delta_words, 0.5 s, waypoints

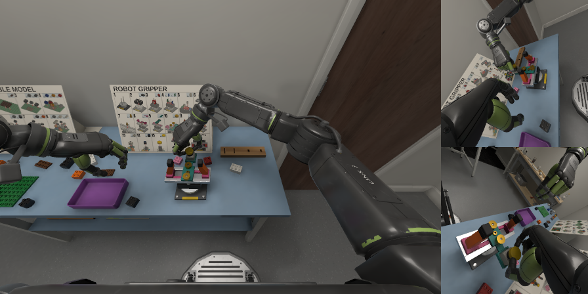R -114 446 364, -3 100 3, -88 -1 -48, 13, tips 17 27 106, 18 66 108, 6 45 63, -11 43 56, -22 42 51. L -299 364 241, 0 100 1, -77 0 -63, 31, tips 15 -24 124, 23 -70 125, 6 -70 125, -10 -41 66, -21 -39 60. Base. Head 0 49. Camera 1404, 0 75 66, 100 0 0

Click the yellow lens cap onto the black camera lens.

R right 1 down 2 near 1 tipaway 0 close 13t502525488i504475484m500500500r500500500l501500500 L left 1 down 1 away 1 tipaway 0t500500500i500500500m500500500r500500500l500500499 B500500500 E500500
